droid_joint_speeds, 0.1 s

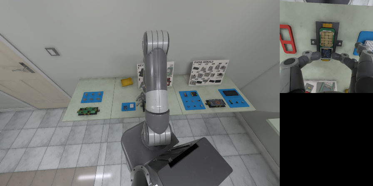R joints 24 40 0 131 -9 10 -86, 406 -164 55, 0 -2 -100, 42 91 -2, 28, tips 0 -27 158, 30 95 177, 0 24 161, -30 95 176. Torso joints 858. Base. Head -28 55. Camera 4 123 917, 51 -27 -82, -47 -88 0

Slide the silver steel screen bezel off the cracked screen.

[-0.02, -0.03, -0.02, 0.18, 0.03, -0.17, 0.06, 0.91, 0.000, 0.000, 0.000, 0.000, 0.000, 0.000, 0.000, 0.000, 0.000, 0.000, 0.000, 0.000, 0.000, 0.000, 0.000, 0.00, 0.00, 0.00]
